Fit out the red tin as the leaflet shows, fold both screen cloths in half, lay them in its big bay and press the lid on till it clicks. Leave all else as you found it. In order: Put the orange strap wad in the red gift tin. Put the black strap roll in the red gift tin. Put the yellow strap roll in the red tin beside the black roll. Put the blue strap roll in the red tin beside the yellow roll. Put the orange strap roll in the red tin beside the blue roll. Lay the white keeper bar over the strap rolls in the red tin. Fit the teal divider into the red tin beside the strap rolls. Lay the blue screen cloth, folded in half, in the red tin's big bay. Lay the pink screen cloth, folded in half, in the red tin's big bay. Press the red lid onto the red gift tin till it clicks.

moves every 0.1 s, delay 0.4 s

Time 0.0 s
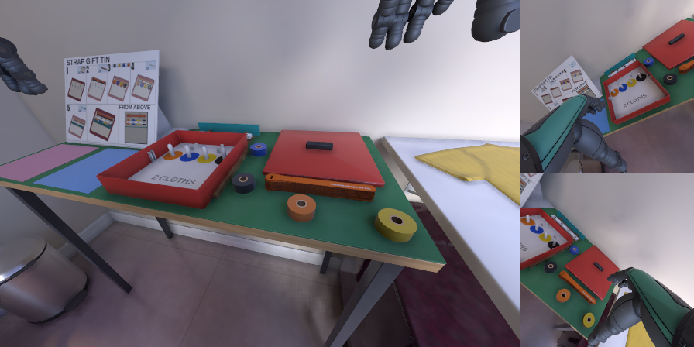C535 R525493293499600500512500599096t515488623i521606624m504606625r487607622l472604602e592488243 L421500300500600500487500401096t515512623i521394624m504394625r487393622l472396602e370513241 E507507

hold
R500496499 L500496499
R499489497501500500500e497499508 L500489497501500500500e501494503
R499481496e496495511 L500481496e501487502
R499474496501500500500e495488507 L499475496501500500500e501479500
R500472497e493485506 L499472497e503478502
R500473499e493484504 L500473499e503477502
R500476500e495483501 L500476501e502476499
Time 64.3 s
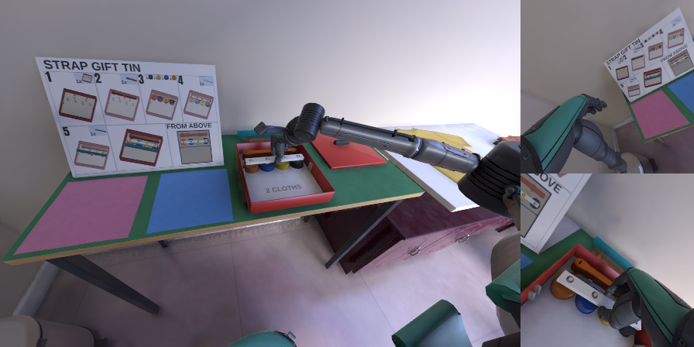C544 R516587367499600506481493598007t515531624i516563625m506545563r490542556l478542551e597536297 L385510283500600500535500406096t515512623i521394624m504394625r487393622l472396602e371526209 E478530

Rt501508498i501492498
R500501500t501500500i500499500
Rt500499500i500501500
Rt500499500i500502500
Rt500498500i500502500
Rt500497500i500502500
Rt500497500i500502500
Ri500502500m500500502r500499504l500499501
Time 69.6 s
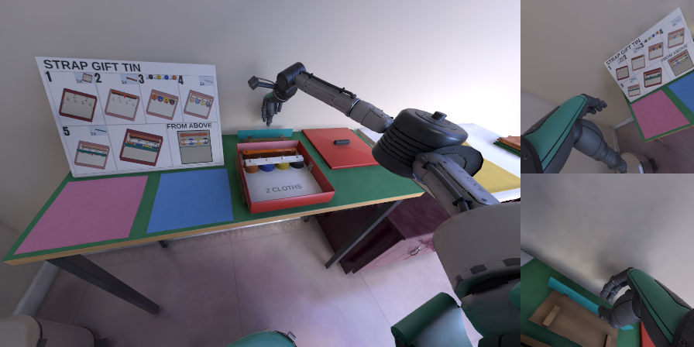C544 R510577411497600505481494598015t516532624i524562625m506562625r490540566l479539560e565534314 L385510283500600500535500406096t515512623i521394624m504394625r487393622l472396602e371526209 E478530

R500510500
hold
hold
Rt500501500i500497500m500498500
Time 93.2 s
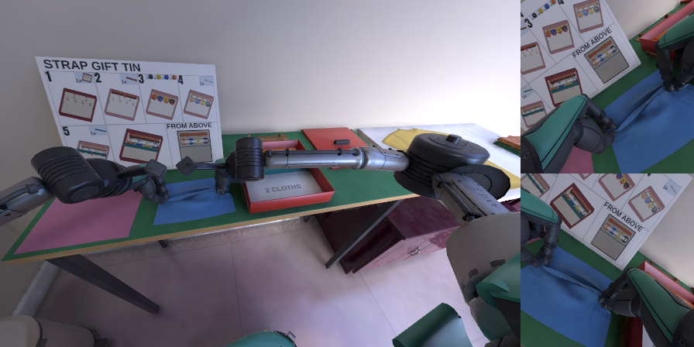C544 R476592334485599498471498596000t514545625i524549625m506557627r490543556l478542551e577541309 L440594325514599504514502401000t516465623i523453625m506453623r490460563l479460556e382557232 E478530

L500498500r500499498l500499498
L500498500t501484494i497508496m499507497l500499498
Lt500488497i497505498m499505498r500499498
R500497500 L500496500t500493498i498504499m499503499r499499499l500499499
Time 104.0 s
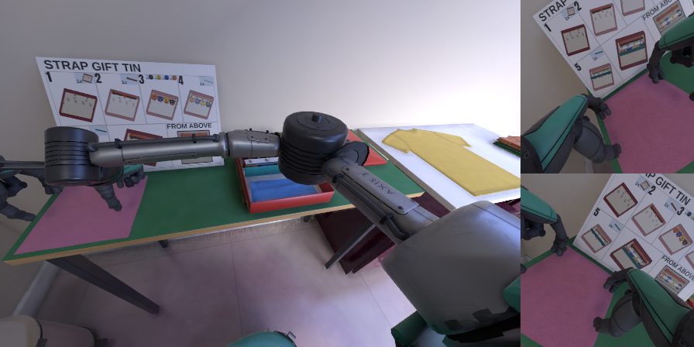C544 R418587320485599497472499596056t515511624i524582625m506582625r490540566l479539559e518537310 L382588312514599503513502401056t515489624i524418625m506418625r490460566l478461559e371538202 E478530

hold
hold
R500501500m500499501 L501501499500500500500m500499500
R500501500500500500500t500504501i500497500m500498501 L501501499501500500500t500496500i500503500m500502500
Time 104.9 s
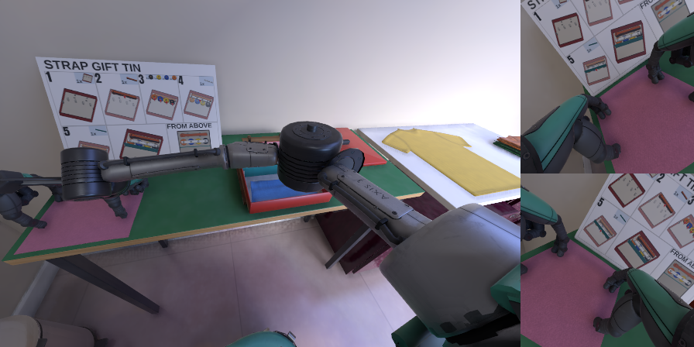C544 R418593320485599497472498596055t515512624i524581626m506582625r490540566l479539559e518541310 L382594312514599504513503401055t515488624i524419625m506418625r490460566l478461559e371540202 E478530

Rt500505500i500494500 Lt501500500i500505500m500505500
Rt500506500i500495500m500494500 Li500505500m500505500
Rt500507499i500494500m500494499 Li500505500m500505500
Rt500508499i500494500m500494499 Li500505500m500505500
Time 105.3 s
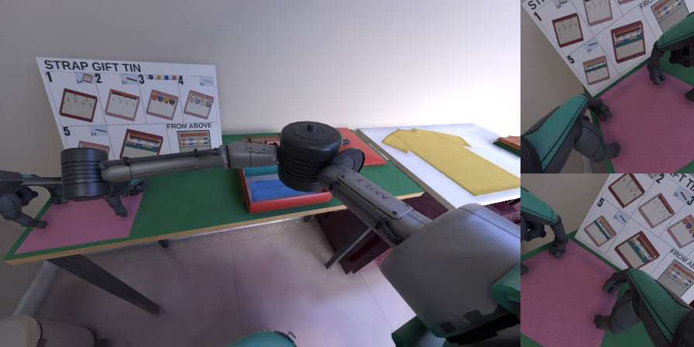C544 R418593320485599497472498596046t515516625i524575626m506579626r490540566l479539559e518541310 L382594312514599504513503401047t514487624i524425625m506425625r490460566l478461559e371540202 E478530

Rt500507500i500494500m500494500 Li500505500m500505500
Rt500506500i500494500m500495500 Li500505500m500505500
R501501501t500506500i500494500m500495500 Li500505500m500505500
Rt500508499i500494500m500494500 Li500505500m500505500
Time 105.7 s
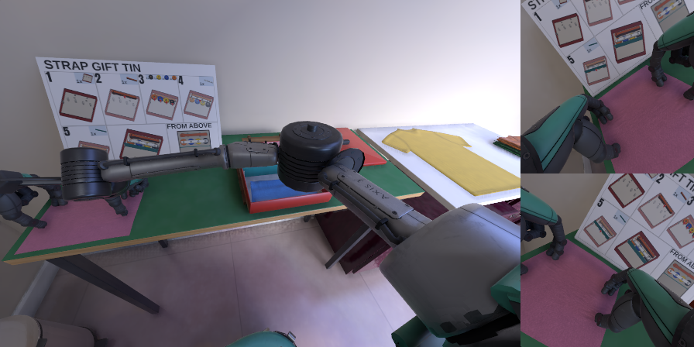C544 R418593320485599497472498596036t515520625i524568626m507575626r490540566l479539559e518541310 L382594312514599504513503401041t514488624i524432625m506431625r490460566l478461559e371540202 E478530

Ri500494500m499494500 Li500505500m500506500
Rt500506500i500494500m499494500 Lt500499500i500505500m500506499
Rt500504500i500493499m499493499 L500502499i500505500m500506499
Rt500505500i500493499m500493499 Li500506500m500506499
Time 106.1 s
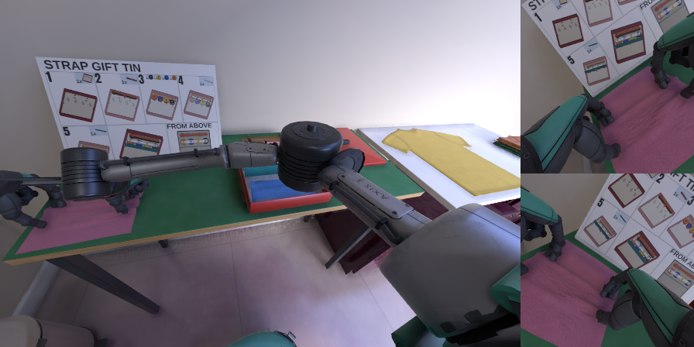C544 R418593320485599497472498596025t515525625i524560626m507569626r490540566l479539559e518541310 L382594312514599505513503401036t515488624i524438625m506435626r490460566l478461559e371540202 E478530

Rt500506500i500494499m500493499 Li499506500m500505500
Rt500506500m500494500 Li499506499m500505500
Rt500506499m500494499 Li500506498m500505500
Rt500508499m500494499 Lm499506500
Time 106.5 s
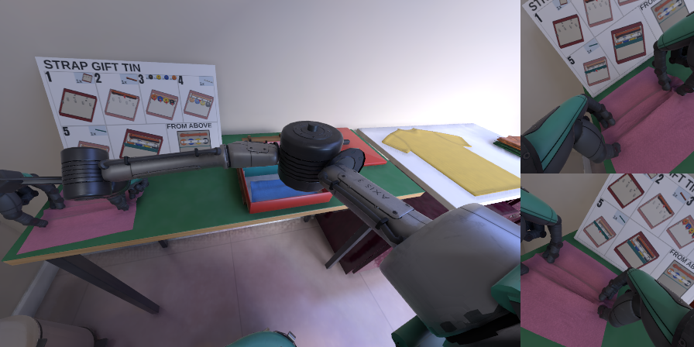C544 R418593320485599498472498596010t515533625i524551625m506564626r490540566l479539559e519541310 L382594312514599505513503401029t515487624i524445626m507441625r490460566l478461559e371540202 E478530

Rm500494499 Lm499506500
Rt501507500m500495500 Lm500506499
Rt502507500m499494500 Lt500493500i499498501m500502499
Rt502507499m499493499 Lt500488499i499500500m500503498r500500499
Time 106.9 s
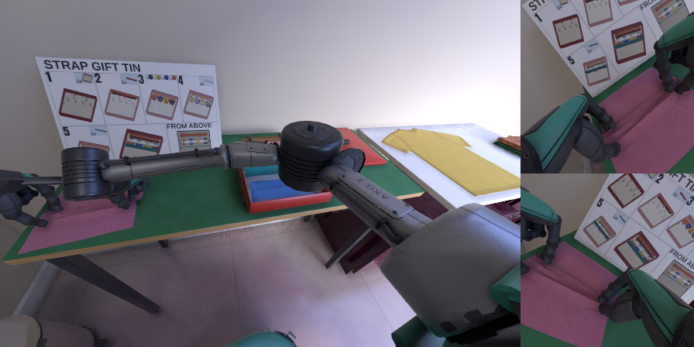C544 R418593320485599497472498596002t515536625i525548625m507559626r490540566l479539559e519541310 L382594313514599505513503401023t515487624i524451625m507445625r490460566l478461559e371540202 E478530

Rt502506498i499497499m499496498 Lt501483498i498503499m499505497r500500497l501500498
Rt502513496i498495498m499492496r500501498l500501499 Lt501484497i498506498m499508497
R500503499t503518494i497493497m499490495r500500497l501500497 Lt501489498i498506498r500500497l501499497
Rr500500497l501500497 Lt500493499m499506498r500500497
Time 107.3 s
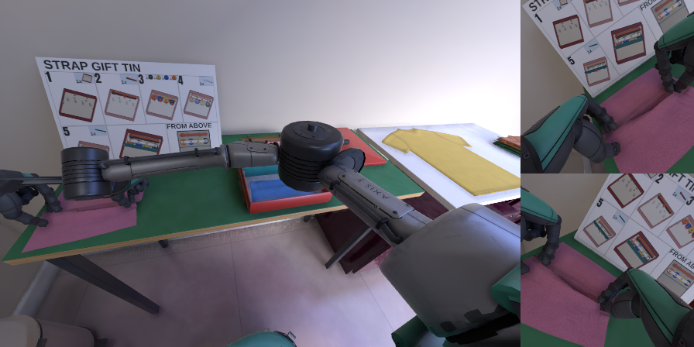C544 R418592320485599498472498596000t513541626i524548625m507555627r490540566l479539559e518541310 L382594313514599505513503401017t515483624i524452625m507449625r490460566l478461559e371540202 E478530

Rr500500497l501500497 Lt500494499m499505498l501500498
Rr500500497 Lt500494499r500500497l500500498
Rr500500497l500500498 Ll500500498
Rr500500497l500500498 Lt500494499r500499497l500500498
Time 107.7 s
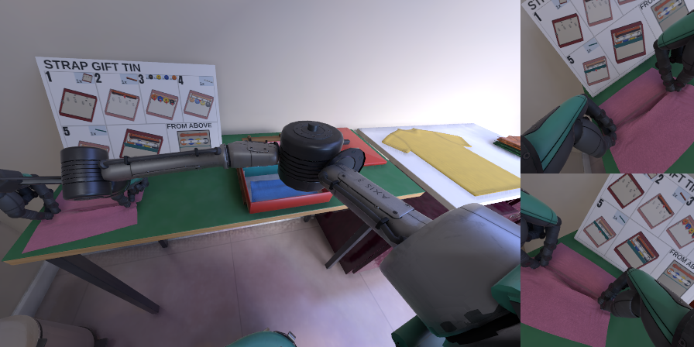C544 R418592320485599497472498596000t513542625i523545624m506555627r490541564l479539558e518541310 L382594312514599505513503401000t516468622i522456624m506454623r490460563l479461557e371540202 E478530

Rl500501498 Ll500499498
Rt503519493i498495498m499488495r500501497l500501498 Lt500492498i499504498m500503499r500499498l500499498
R500501500t503521492i498494497m499487494l500501498 L500500500t501490497r500499498
R500500500e499496500 L500499500i499504498m500504498l500499499
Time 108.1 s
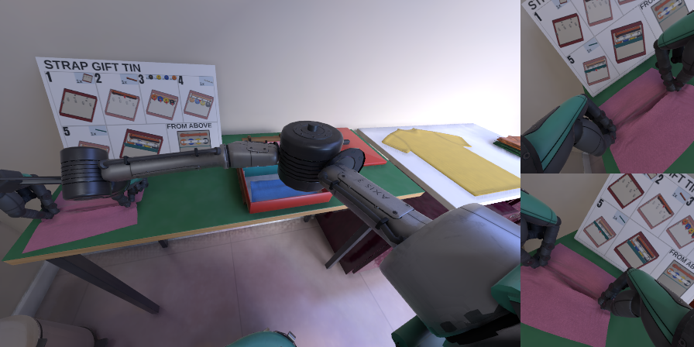C544 R418592320485599498472498596000t513543625i523545624m506555627r490540560l479539554e518541310 L382594312514599505513503401000t516466623i522457623m505458622r490460559l479460554e371540202 E478530

Rr500501499l500501499 L500499501t501491497r499499499l500499499
R501499500 L500498501r499498499
R501495500r499501499 L500494500t501494498i499504498m501501499
R500488500r499501499 L500488500t501500500i500501499m501498501
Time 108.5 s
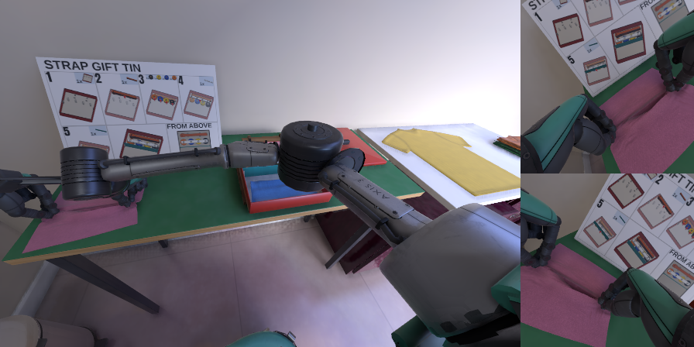C544 R418592320485599497472498596000t513544625i524545624m505555627r490541557l479541552e518540310 L382594312514599505513503401000t516464622i522457623m505458623r490459557l478459552e371540201 E478530

R500481500r499502499 L500481500t500502501i499501500
R500479499 L501478500499500500500t500499500i499502500
R500482500r500501500 L501481500t500496499i498504499m500501500
R500490500 L501490500t500493498i498505498m500502499
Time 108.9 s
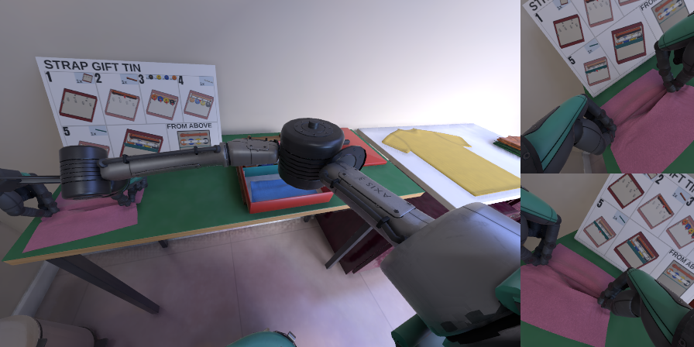C544 R419592320485599497472498596000t513546625i524545624m505555627r490542556l478541551e519539310 L382593312514599505513503401000t516463622i523456624m505460622r490457556l478458551e371540201 E478530

Rt502502499i498502501m501495498r500499502l501500501 L500497500t500492498i499502499m500498499
Rr500498503l501499503 Lt501490497m500499499
Rt501501499m501496498r500498504l501499504 Lt500492497m500499499
R500499500t501499500i500501500m500497498r500499504 L500499500t500502500i500498500m500496501r500499498l500499498
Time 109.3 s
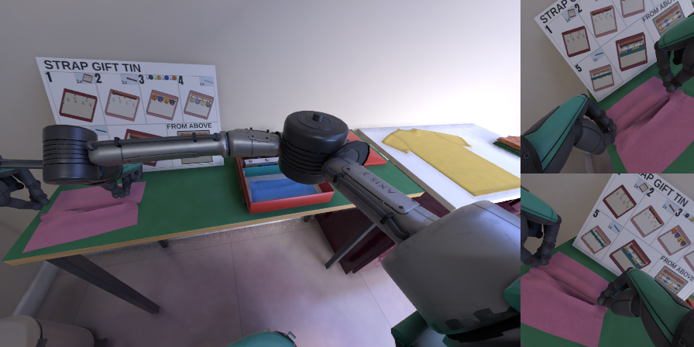C544 R418583320485599497472498596000t514548624i525545624m505552626r490543556l478541551e519536310 L382584312514599504513502401000t516465623i523455624m506458623r490457556l478458551e371538202 E478530

R501497500t501498500i501502500m499498499r500499504l500499503 L500497500t499505501i500496501m500495502r501500500l501500500
R501496500r500499504l500499503 L500496500t499505501r500501502l501501502
R501497501 L500497500t500502500i501497501r500502504l501502503
Rt502500499 Lt501493498i500500499m500502499l500501503
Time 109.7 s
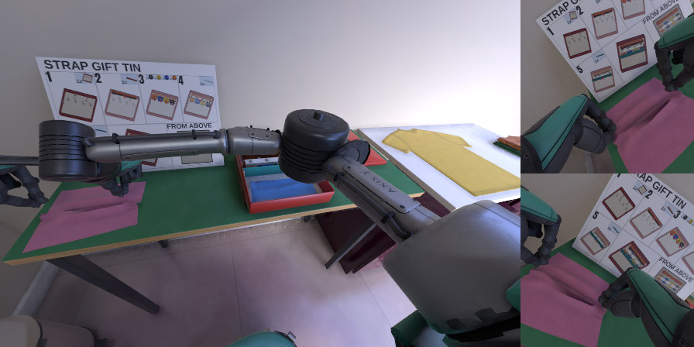C544 R419583320485599497472498596000t513546624i523548625m507553627r490541559l479540554e519536310 L382584312514599504513502401000t516463622i523455624m506457622r490457556l478458551e371538201 E478530

R500499500t501500499i502504501 Lt500502501i502495501m500498501r500501504l500501503
Lt500498502r500501508l500501507
Rt501501499m500498499 Lt500498502
Rt501502499r500501499l500500499 Lt500494501
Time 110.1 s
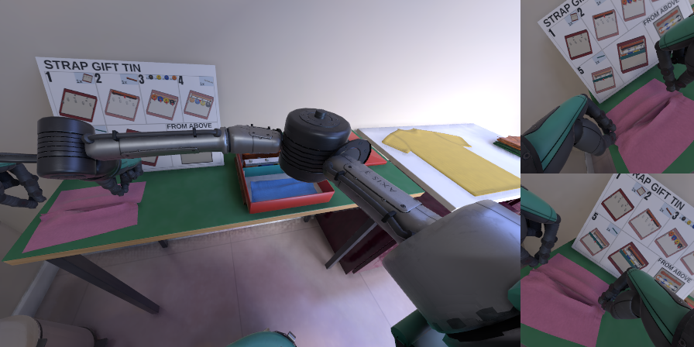C544 R419582320485599497472499596000t513544624i523547624m506553626r490540564l478539558e519536310 L382583312514599504513502401000t515468623i522455624m506452624r490458557l479459552e371538202 E478530

Rr500501498 Lt500493500r500500501
Rt501498500i503507502m500501500 Lt500500499i501490501m500491500
Rt500485502i505518504m500513501r500500501l501500501 Lt501507499i501485501m500486500
Rt500470502i503533503m500527501r500500502 Lt500514499i501479500m500482500
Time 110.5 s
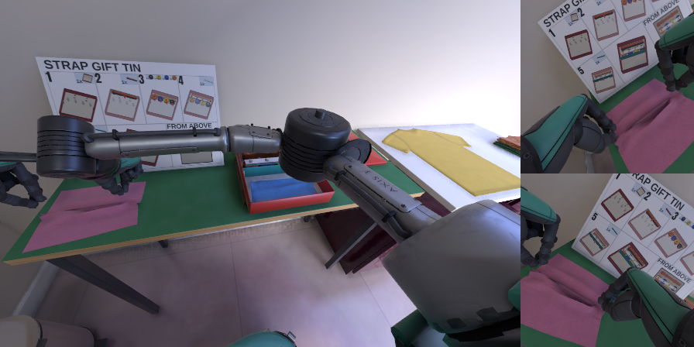C544 R419582320485599497472499596000t513544623i524546624m506552626r490540564l478539558e519536310 L382583312514599504513502401000t515466625i523454624m506450625r490460566l478461559e371538202 E478530

Rt500469501i502531502m500528500r500499503l500500502 Lt500517500i500481501m500483501
Rt501480499i499520499m500518499r500500502l500500502 Lt500518500i499483500m500482500
Ri498511498r500500501 Lt500514500i500486500m500487500
Ri498504498
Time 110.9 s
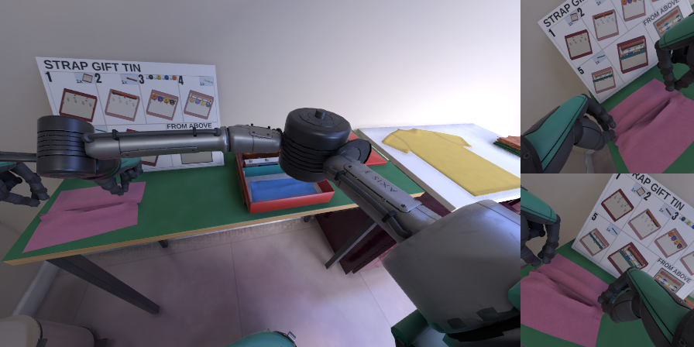C544 R419582320485599497472499596000t513540623i525550626m506556626r490541563l478539557e519536310 L382583312514599504513502401005t515464624i524446625m506442625r490460566l478461560e371538202 E478530

Rt501500500i498501498 Li500495500
hold
hold
R501504500m501499499 L501503499500499500500
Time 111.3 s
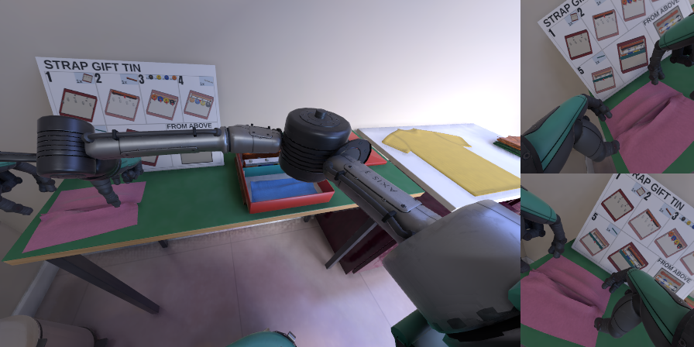C544 R419582320485599497472499596057t514511624i526583627m506583626r490541566l479539560e519536310 L382583312514599504513502401051t515487624i524421626m506419625r490460566l478461560e371538202 E478530

R501510500500498499500 L502510496500497500500
R501517500500495499500 L503517494500495500500
R502522500500494500500 L504521493500494500500
R503521500500495501500 L504521493500495500500
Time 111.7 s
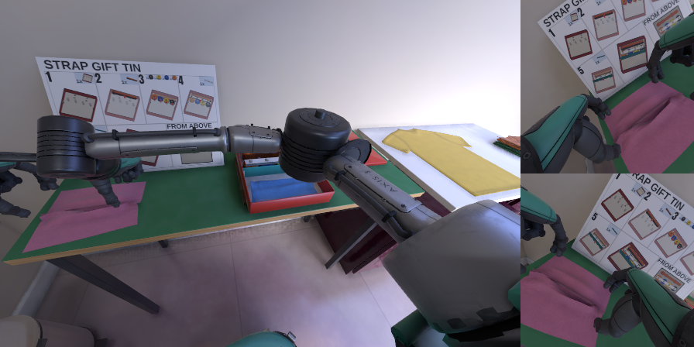C544 R419582320485599497472498596057t514511624i524583625m506583626r490541566l479539560e519536310 L382583312514599504513502401055t515489624i524418626m506418625r490460566l478461560e371538202 E478530

R502516501500497500500 L502516496500497500500
R500509500 L501510498
hold
R500501499
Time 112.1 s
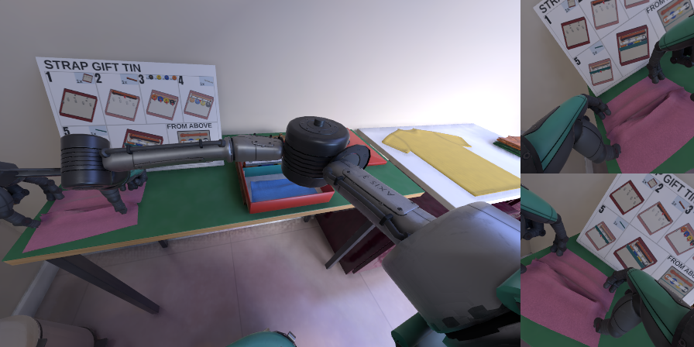C544 R420591320486599496465499594057t514511624i524583625m507582625r490541566l479539560e521540311 L383592309514599505521502402055t515489624i524418626m506418625r490460566l478461560e371539199 E478530

hold
R500501500 Lm501499500
hold
R500501500500500501500
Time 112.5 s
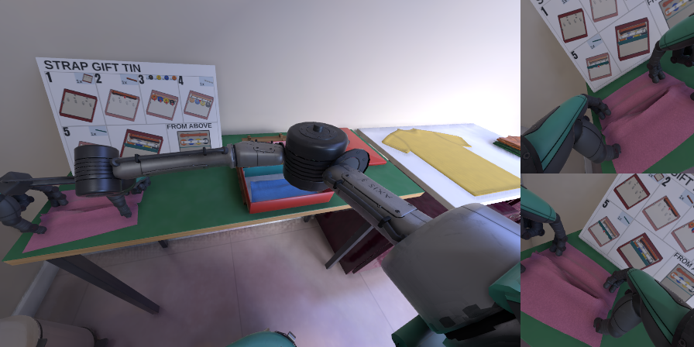C544 R419593321486599496464498593057t514511624i524583625m506582625r490541566l479539560e521541311 L383594309514599505522502402055t515489624i524418626m506418625r490460566l478461560e371539199 E478530

R500501500501500501500t501506501i499495500m500495501 Lt500494501i500505500m500505501
Lt500495500
Ri500495500m500495500 Li500505500
Ri500495500m500494500 L500502500500500500500t500496500i500506500m500506500
Ri500495500m500494500 Lt500496500
R500502501500500500500t501500500i500495500m500494500 Lt500496500i500506500m500506499
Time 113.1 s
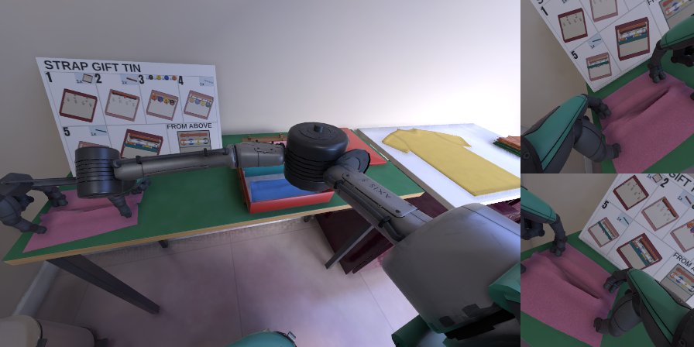C544 R419593321485599497464497593054t514511624i524580625m507580626r490541566l479539560e521542311 L383594309514599505522502402052t515487625i524421626m507419626r490460566l478461560e371539199 E478530

Ri500495500m500494500 Lt500496500i500506500m500506500
Ri500495500m500494499 Lt500496500i500506500m499506500
Ri500495500m500493499 Lt500495500i500506500m499506500
Ri500495500 Lt500495500i500506500m500506500
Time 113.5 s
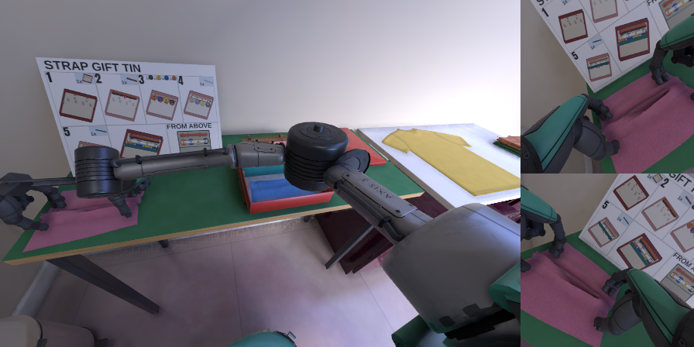C544 R419593321485599497464498593046t515512625i524573625m507574626r490541566l479539560e521541311 L383594309513599506522503402041t515481625i523428626m507423626r490460566l478461560e371539199 E478530

Ri500495500m500495500 Lt500495500i500506500m500506500
Ri500495500m500496500 Lt500495500i500506500m500507500
Ri500495500m500495500 Lt500495500i500506500m500507499
Ri500495500m500495500 Lt500495500i500506500m500508499
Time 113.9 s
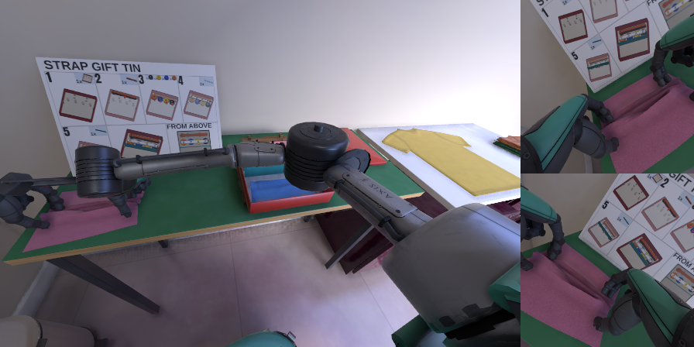C544 R419593321485599497464498593040t515512625i524568625m507568625r490541566l479539560e521541311 L383594309513599506522503402031t515477625i524435626m506427626r490460566l478461560e371539199 E478530

Ri500495500m500495500 Lt500495500i500507500m500507499
Ri500494500m500495500 Lt500495499i500507499m499507499
Ri500494500m499494500 Lt500495500i500507499m499507500
Ri500494500m499494500 Lt499495500i500506499m500506500
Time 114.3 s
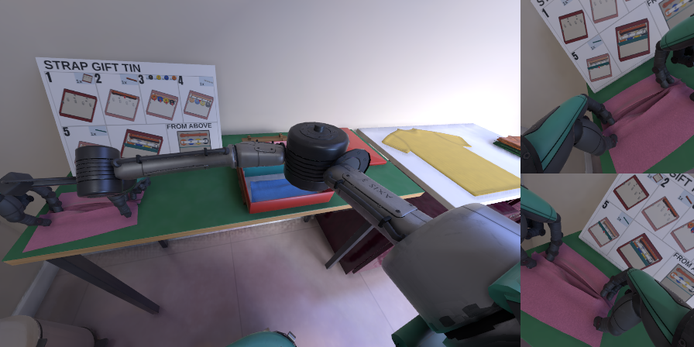C544 R419593321485599497464498593034t515512625i524561626m507562625r490541566l479539560e521541311 L383594309513599506522503402018t515471625i524443626m507432626r490460566l478461560e371539198 E478530

Ri500494499m499493499 Lm500506499
Ri500494499m500493499 Lt500495500m500508499
Ri500495499m500493499 Lt500494500
Rm500493499 Lt500494499m500507499
